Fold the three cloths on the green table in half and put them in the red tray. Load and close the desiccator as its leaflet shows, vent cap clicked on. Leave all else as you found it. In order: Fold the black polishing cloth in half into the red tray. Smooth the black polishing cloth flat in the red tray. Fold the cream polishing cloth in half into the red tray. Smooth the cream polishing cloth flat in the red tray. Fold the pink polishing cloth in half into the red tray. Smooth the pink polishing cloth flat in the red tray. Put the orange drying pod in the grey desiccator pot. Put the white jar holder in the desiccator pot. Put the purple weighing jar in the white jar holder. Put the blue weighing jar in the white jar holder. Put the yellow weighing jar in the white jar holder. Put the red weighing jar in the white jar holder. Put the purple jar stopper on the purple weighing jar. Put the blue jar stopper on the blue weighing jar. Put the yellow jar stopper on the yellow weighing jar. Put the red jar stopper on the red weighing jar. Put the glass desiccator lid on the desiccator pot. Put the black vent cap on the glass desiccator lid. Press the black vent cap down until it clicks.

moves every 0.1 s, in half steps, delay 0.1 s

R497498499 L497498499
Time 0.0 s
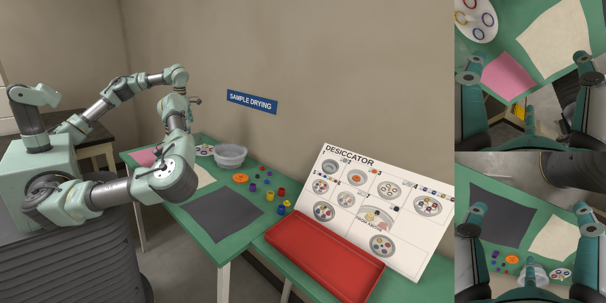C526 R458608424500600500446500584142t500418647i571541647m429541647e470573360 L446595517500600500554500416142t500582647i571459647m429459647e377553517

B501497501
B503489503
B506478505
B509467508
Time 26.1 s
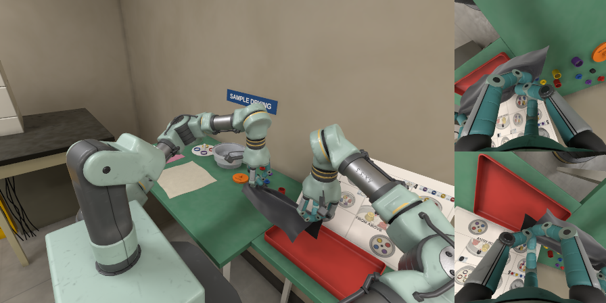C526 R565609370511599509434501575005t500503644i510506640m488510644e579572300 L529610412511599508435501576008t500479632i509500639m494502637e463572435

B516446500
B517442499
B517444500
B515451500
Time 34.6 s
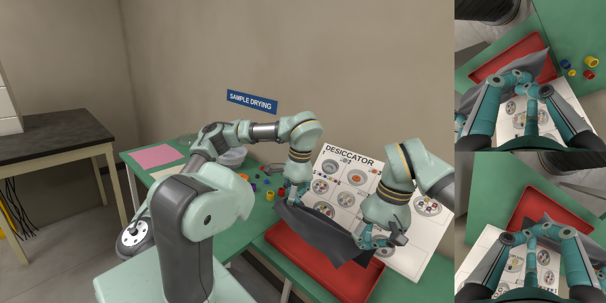C526 R590610346502600502435499576005t500504644i510506640m488510644e610571282 L553610389502600502435500576008t500479632i509500639m494502637e492572416

R475494475 L475492475
R482494485 L484494484
Ri487492491m527481480
L495498496
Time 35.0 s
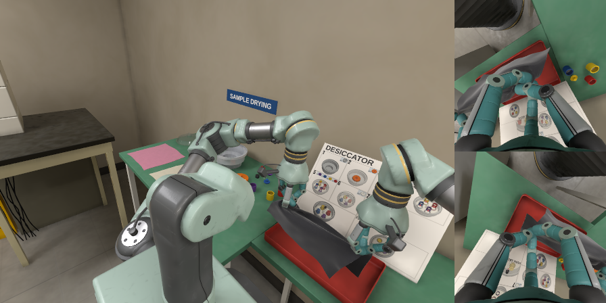C526 R585609342500600500435500576005t500504644i510506640m488511645e611571280 L548609385500600500435500576008t500479632i509500639m494502637e490571417

L497498499498500501500
R499498498
hold
hold
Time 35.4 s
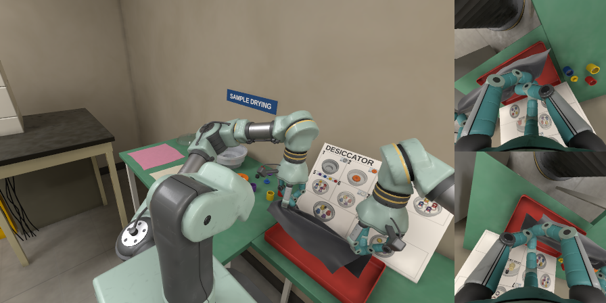C526 R585609342500600500435500576005t500504644i510506640m488511645e610571280 L548609385500600500435500576008t500479632i509500639m494502637e490571417

B499504500
B496514500
B491529499
B487543499
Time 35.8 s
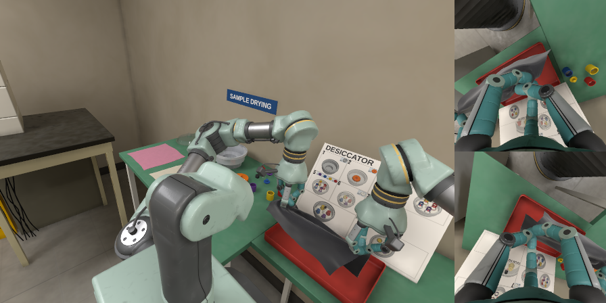C526 R584609343499600501435499576005t500504644i510506640m488511645e609571281 L547609385499600500435499576008t500479632i509500639m494502637e488571418

B484553499
B483557499
B483556499
B485550499
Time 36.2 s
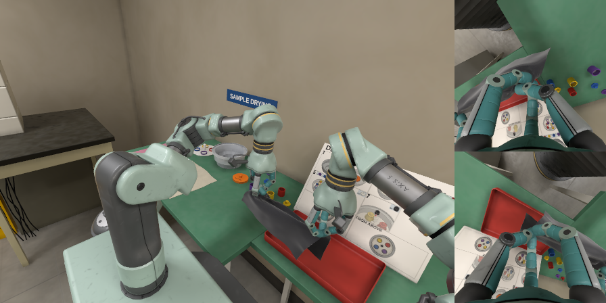C526 R562608356500600500435500576005t500504644i510506640m488511645e591571293 L526609399500600499435501576008t500479632i509500639m494502637e470571429

B489539499
B493524500
R505500493501500502500 B497511500
R507500492 B499511500
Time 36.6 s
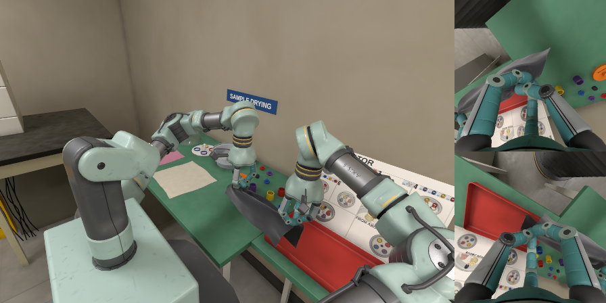C526 R550609364500600500435500576005t500504644i510506640m488511645e577571301 L514609407500600499435501576008t500479632i509500639m494502637e458571439

B500522500
B500538500
L482498512499500498500 B500550500
B500559500
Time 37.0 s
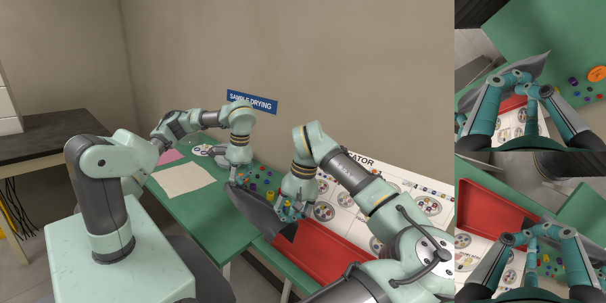C526 R546609370499600501435498576005t500504644i510506640m488511645e571571307 L509609413499600500435499576008t500479632i509500639m494502637e451571445

B500562500
B500561500
B500554499
B500544500
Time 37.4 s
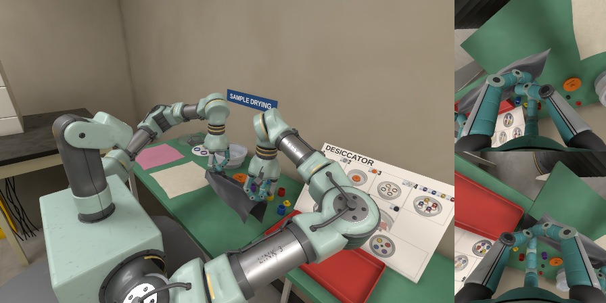C526 R528609391500600500435500576005t500504644i510506640m488511645e555571326 L491609434500600500435500576008t500479632i509500639m494502637e436571464

B500532500
B500518500
hold
hold
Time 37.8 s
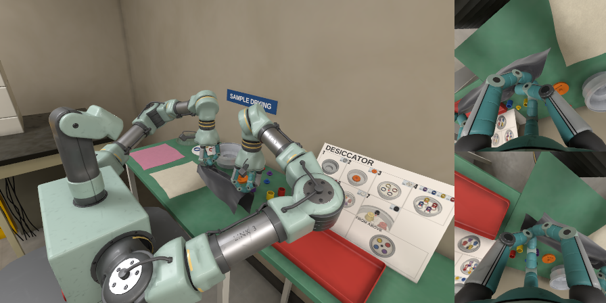C526 R520609400500600500435500576005t500504644i510506640m488511645e546571336 L484609443500600500436500576008t500479632i509500639m494502637e427571474

hold
hold
hold
hold
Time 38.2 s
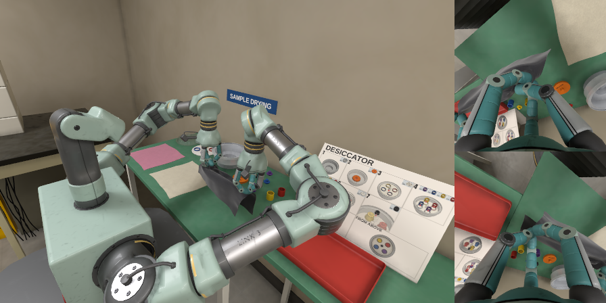C526 R522609398499600500435499576005t500504644i510506640m488511645e546571336 L485609441500600500436500576008t500479632i509500639m494502637e427571474

hold
hold
hold
hold
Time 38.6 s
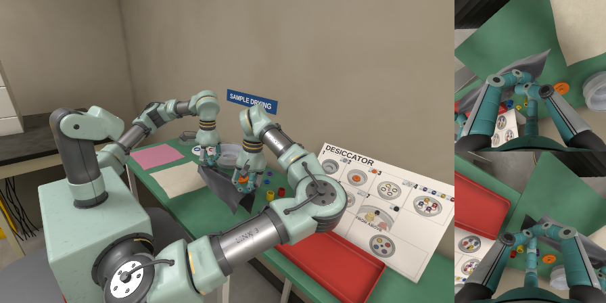C526 R521609399499600500435499576005t500504644i510506640m488511645e546571337 L485609442500600500436500576008t500479632i509500639m494502637e427571474

hold
hold
hold
hold
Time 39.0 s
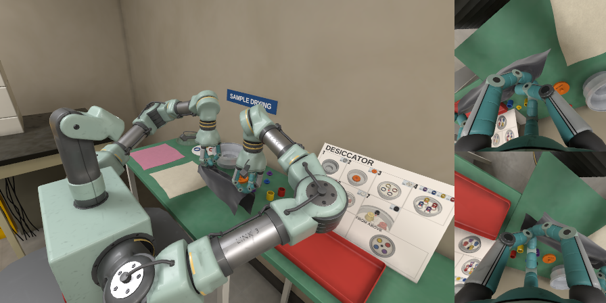C526 R521609399499600500435499576005t500504644i510506640m488511645e546571337 L485609442500600500436500576008t500479632i509500639m494502637e427571474

hold
R499502498 L499500498
R496506497 L496506497
R496514497 L496514497
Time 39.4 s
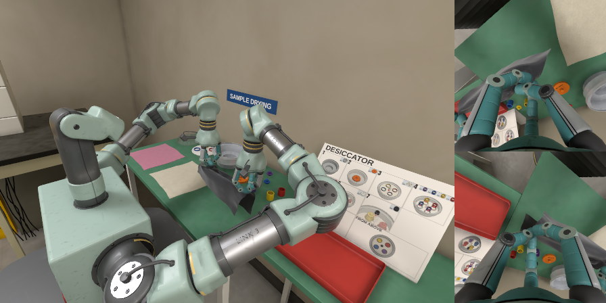C526 R521609399499600500435499576005t500504644i510506640m488511645e546571337 L485609442500600500436500576008t500479632i509500639m494502637e427571474

R496520497 L495520496
R496530497 L495530496
R495538496 L495538496
R496542497 L498542497500498500500
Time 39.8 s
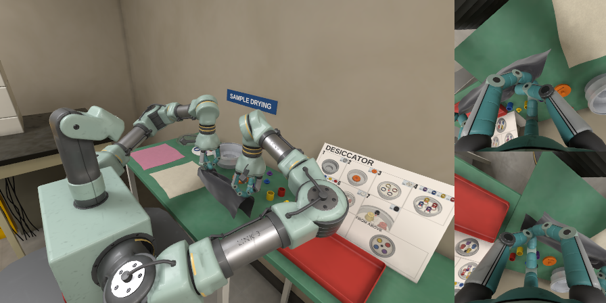C526 R521613399499600500435499576005t500504644i510506640m488511645e547574337 L484613441500600500436500576008t500479632i509500639m494502637e427574475

R500542500 L502542499
R508536507 L507534505
R515530510 L513528511
R520522516 L519520517
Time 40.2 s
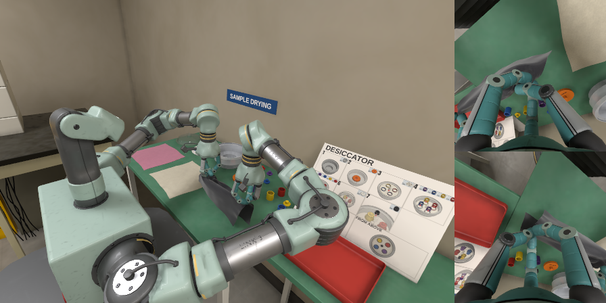C526 R521621399499600500435499576005t500504644i510506640m488511645e549580337 L485621442500600500435500576008t500479632i509500639m494502637e427580477

R521518518 L520520519
R520518519 L521518518
R520518519501500497500 L521518518502500499500
R520518519 L521518518
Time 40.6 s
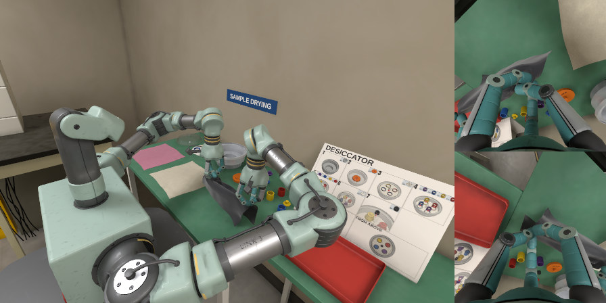C526 R525625403499600500435499576005t500504644i510506640m488511645e549582338 L489625445499600500435500576008t500479632i509500639m494502637e429582477

R521518518 L520518519
R521518518500500500500 L520518519
R521518518 L521518518
R521518518 L521520518
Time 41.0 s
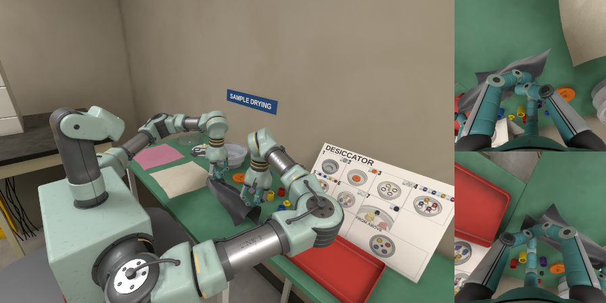C526 R529629406500600500435500576005t500504644i510506640m488511645e549584340 L493628449500600500435500576008t500479632i509500639m494502637e430584477

R518520515 L518520515
R508520507 L509520509
R499520498 L499518498
R491518491 L491516491
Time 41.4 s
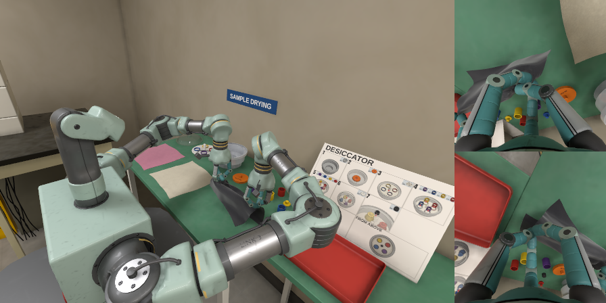C526 R532633409500600500435500576005t500504644i510506640m488511645e549586342 L496633451500600500435500576008t500479632i509500639m494502637e432586477

R487514489 L486514487
R486512487 L486514487
R486512487 L486514487
R486512487 L487512489
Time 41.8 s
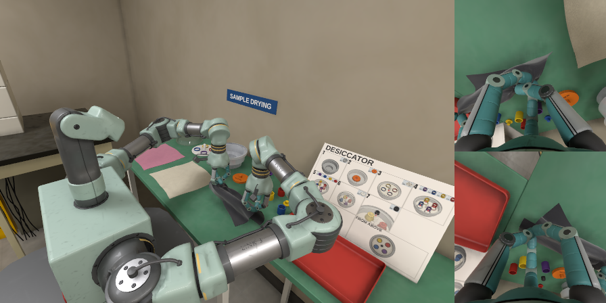C526 R530636407500600500435500576005t500504644i510506640m488511645e550589341 L494636450500600501435500576008t500479632i509500639m494502637e431589477

R490510490 L488508491
R492506493 L492504493
R494502494 L494502494
hold
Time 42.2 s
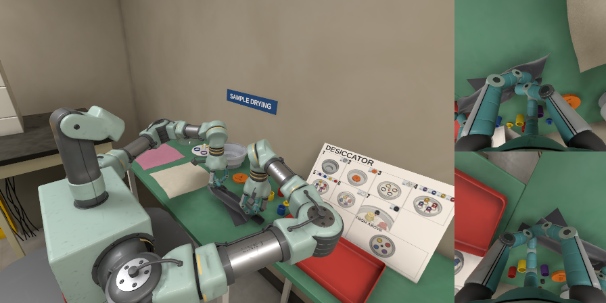C526 R529638406500600500435500576005t500504644i510506640m488511645e550590340 L493638448500600501435500576008t500479632i509500639m494502637e430590478

hold
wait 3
L497498499
hold
hold
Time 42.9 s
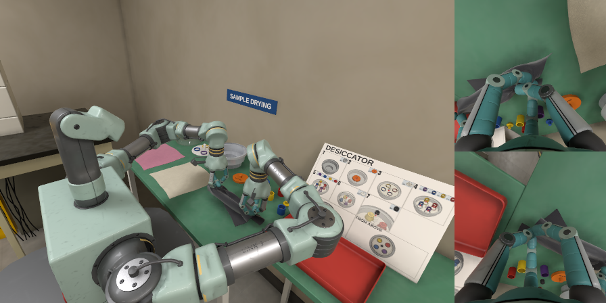C526 R529638405500600500435500576005t500504644i510506640m488511645e550591340 L492638448500600500435500576008t500479632i509500639m494502637e430591478

R497492499 L496492497
R496484497 L495484496
R493470495 L493470495
R491458491 L490456494
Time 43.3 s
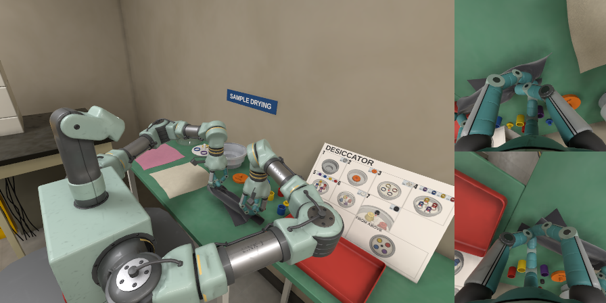C526 R529637406500600500435500576005t500504644i510506640m488511645e550590340 L492637448500600500435500576008t500479632i509500639m494502637e430590478

R488440491 L486440492
R484430488 L483428486
R475428480 L474428478
R464438468 L464438468
